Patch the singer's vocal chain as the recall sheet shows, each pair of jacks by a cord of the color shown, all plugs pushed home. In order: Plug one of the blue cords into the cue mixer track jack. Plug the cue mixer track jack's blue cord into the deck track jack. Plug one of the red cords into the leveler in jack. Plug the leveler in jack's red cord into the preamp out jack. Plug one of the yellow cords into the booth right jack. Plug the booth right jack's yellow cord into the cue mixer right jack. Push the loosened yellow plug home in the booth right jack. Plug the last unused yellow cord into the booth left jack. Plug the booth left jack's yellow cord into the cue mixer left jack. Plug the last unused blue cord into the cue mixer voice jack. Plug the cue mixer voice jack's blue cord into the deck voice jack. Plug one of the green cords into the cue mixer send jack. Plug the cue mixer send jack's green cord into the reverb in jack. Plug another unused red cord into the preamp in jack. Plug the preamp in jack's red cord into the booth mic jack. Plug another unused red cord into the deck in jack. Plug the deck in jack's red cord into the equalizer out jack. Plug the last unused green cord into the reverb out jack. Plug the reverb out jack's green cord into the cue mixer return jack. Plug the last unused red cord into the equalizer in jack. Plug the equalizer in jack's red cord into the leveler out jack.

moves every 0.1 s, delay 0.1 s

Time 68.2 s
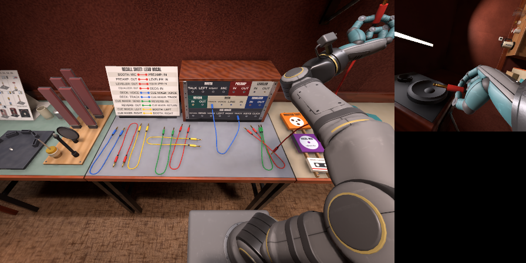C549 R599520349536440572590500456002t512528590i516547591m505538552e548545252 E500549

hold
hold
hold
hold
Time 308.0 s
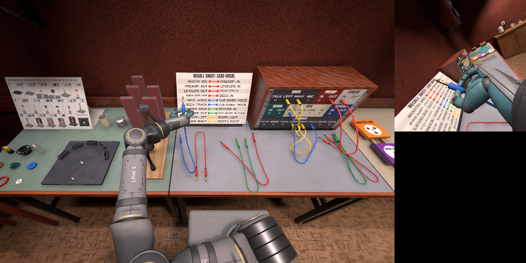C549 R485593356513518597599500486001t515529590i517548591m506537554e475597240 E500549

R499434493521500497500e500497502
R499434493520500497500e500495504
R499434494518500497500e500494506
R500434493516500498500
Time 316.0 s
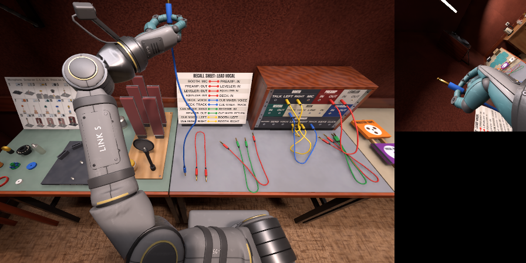C549 R483520348513478597599500487002t515529590i515548592m506538553e480579250 E500549

hold
hold
hold
hold
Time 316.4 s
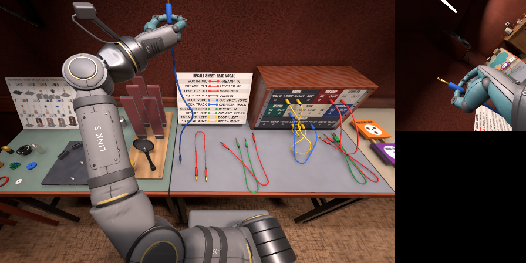C549 R483520348513478597599500487002t515529590i515548592m506538553e480579250 E500549

Rt500510495i502490493
hold
hold
hold
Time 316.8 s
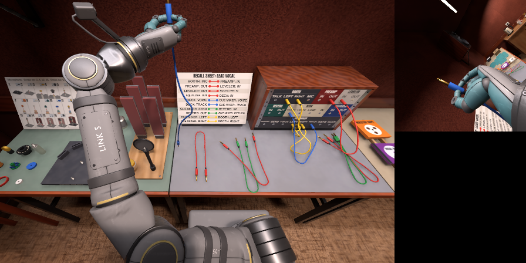C549 R483520348513478597599500487002t514529590i516548592m506538553e480579250 E500549

hold
hold
hold
hold
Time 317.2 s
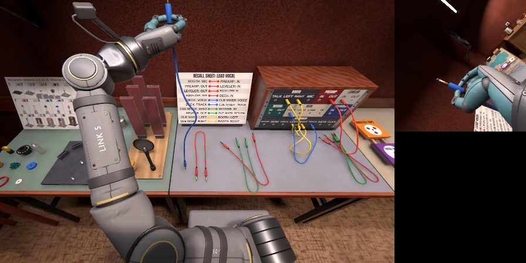C549 R483520348513478597599500487002t514529590i516548591m506538553e480579250 E500549

hold
hold
hold
hold
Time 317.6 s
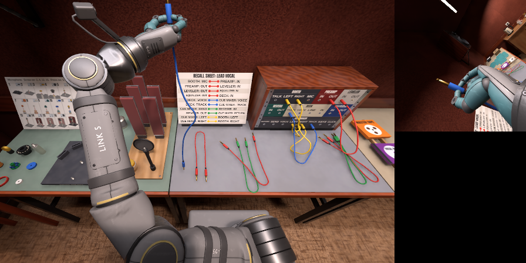C549 R483520348513478597599500487002t514529590i516548591m506538553e480579250 E500549

hold
hold
hold
hold
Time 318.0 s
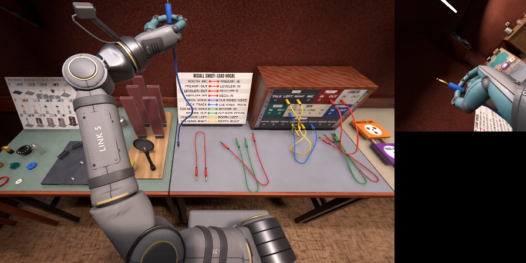C549 R483520348513478597599500487002t514529590i516548591m506538553e480579250 E500549

hold
hold
hold
hold
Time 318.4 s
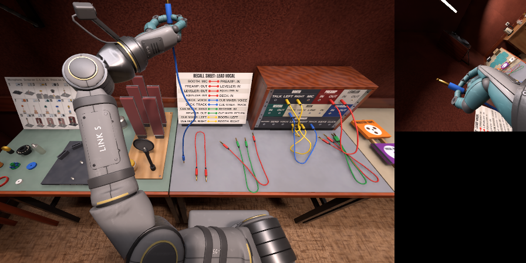C549 R483520348513478597599500487002t514529590i516548591m506538553e480579250 E500549

hold
hold
hold
hold
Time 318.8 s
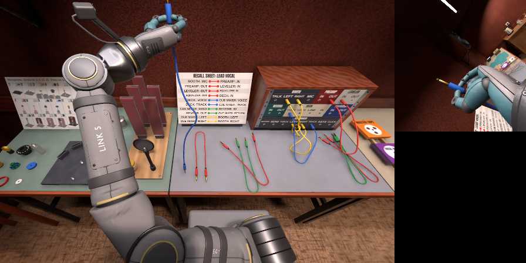C549 R483520348513478597599500487002t514529590i516548591m506538553e480579250 E500549

hold
hold
hold
hold
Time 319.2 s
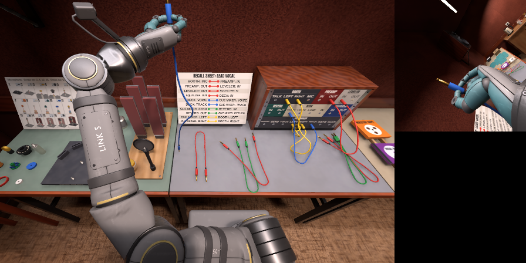C549 R483520348513478597599500487002t514529590i516548591m506538553e480579250 E500549

hold
hold
hold
hold
